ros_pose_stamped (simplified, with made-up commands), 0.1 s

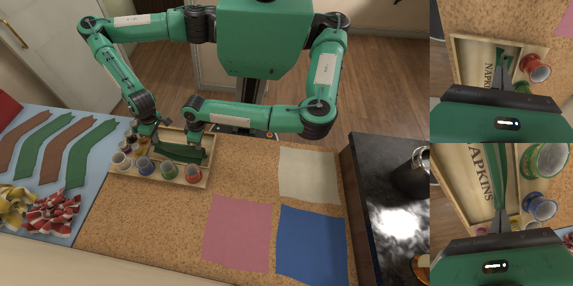R 460 -377 97, 11 -1 -99, 99 -3 11, 2. L 463 -189 98, 12 -1 -99, 99 -3 12, 2. Base. Camera 872 -23 817, -51 -12 -85, -18 98 -3
right_pose: {position: {x: 0.4601, y: -0.3773, z: 0.0967}, orientation: {x: 0.716, y: 0.696, z: 0.038, w: 0.041}}
right_gripper: {position: 0.0019}
left_pose: {position: {x: 0.4632, y: -0.1886, z: 0.0976}, orientation: {x: 0.715, y: 0.697, z: 0.041, w: 0.044}}
left_gripper: {position: 0.0019}
base: {forward: 0.0000, left: 0.0000, turn_left: 0.000}

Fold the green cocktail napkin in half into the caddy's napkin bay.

right_pose: {position: {x: 0.4456, y: -0.3775, z: 0.0865}, orientation: {x: 0.707, y: 0.700, z: 0.066, w: 0.069}}
right_gripper: {position: 0.0000}
left_pose: {position: {x: 0.4447, y: -0.1887, z: 0.0885}, orientation: {x: 0.706, y: 0.701, z: 0.069, w: 0.072}}
base: {forward: 0.0001, left: 0.0000, turn_left: 0.000}
